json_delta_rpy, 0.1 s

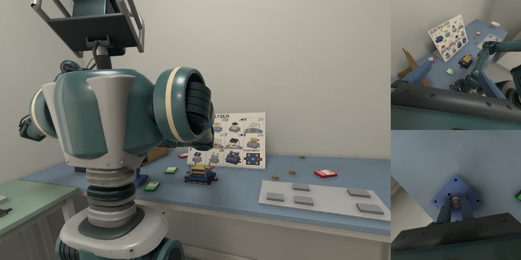R 315 202 41, 17 30 -94, 87 -49 0, 21. L 331 231 428, 48 -67 -56, -85 -51 -12, 110. Base. Camera -403 -414 419, 91 36 -20, 35 -93 -8

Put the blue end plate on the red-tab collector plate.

{"right": {"position": {"x": 2.5, "y": -16.9, "z": 12.7}, "rotation": {"roll": -0.1, "pitch": 0.0, "yaw": -0.5}, "grip": 0.09}}
